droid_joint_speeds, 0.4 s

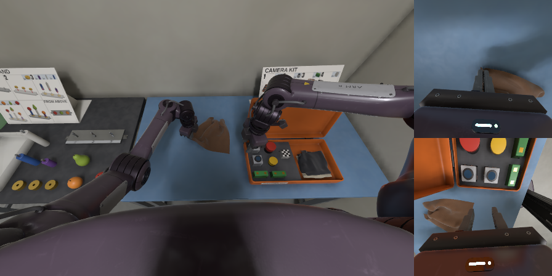R joints 93 50 -110 112 -70 -2 53, 422 -190 163, -1 7 -100, -99 -13 0, 41. L joints 39 -2 -20 46 -62 -76 -36, 563 63 28, -1 -1 -100, 91 -41 0, 2. Torso joints 877. Base. Head -3 58. Camera 125 -5 723, 52 -2 -85, -5 -100 0

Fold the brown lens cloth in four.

[0.00, 0.00, 0.00, 0.00, 0.00, 0.00, 0.00, 0.63, -0.14, 0.07, 0.11, 0.22, -0.08, -0.12, 0.22, 1.00, 0.000, 0.000, 0.000, 0.000, 0.00, 0.00]
